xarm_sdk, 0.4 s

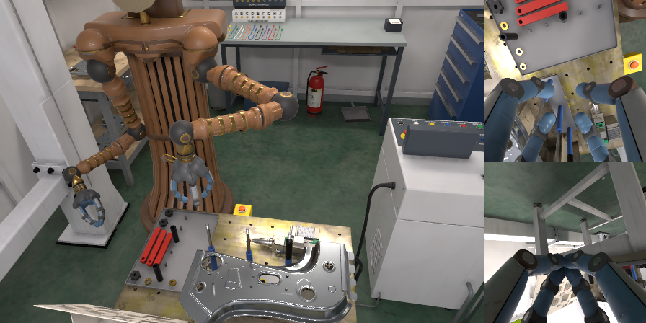R 467 -279 -6, 58 58 -58, -7 74 67, 6, tips 0 -14 178, 11 -2 179, 1 11 178, -11 -1 179. L 603 279 336, 1 1 -100, -92 -40 -1, 50, tips 0 35 179, 35 0 179, 0 -35 179, -34 0 179. Base. Camera 1513 615 1233, -78 -12 -62, -12 99 -5
right.set_servo_cartesian([466.8, -279.4, -5.5, 130.7, 27.9, 156.7])
right.set_gripper_position(25)
right.move_thumb(0.0, -14.1, 178.0)
right.move_index(11.3, -2.1, 178.7)
right.move_middle(0.9, 11.2, 178.1)
right.move_ring(-10.6, -0.7, 178.5)
left.set_servo_cartesian([602.8, 279.2, 336.5, -179.3, 0.2, -66.5])
left.set_gripper_position(219)
left.move_thumb(0.0, 34.9, 179.0)
left.move_index(34.6, -0.3, 178.7)
left.move_middle(0.4, -35.0, 178.7)
left.move_ring(-34.5, 0.1, 178.8)
base.move(0.0, 0.0, 0.0)

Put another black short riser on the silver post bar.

right.set_servo_cartesian([466.7, -279.6, -6.0, 130.7, 27.9, 156.8])
right.set_gripper_position(0)
right.move_thumb(0.0, -11.5, 176.8)
right.move_index(7.2, -3.2, 176.6)
right.move_middle(0.7, 7.7, 176.5)
right.move_ring(-6.2, 0.0, 176.6)
left.set_servo_cartesian([566.6, 170.8, 302.6, -180.0, 0.1, -60.2])
left.move_thumb(0.0, 35.0, 179.0)
left.move_index(34.7, -0.4, 178.7)
left.move_middle(0.4, -35.1, 178.7)
left.move_ring(-34.6, 0.1, 178.7)
